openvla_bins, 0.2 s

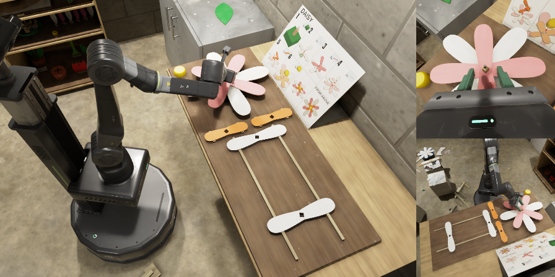R 75 -259 1329, 27 -11 96, 92 34 -22, 52. Base. Camera 1873, 1 -56 -83

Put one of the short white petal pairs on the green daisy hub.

132 144 108 128 136 140 120 128 128 128
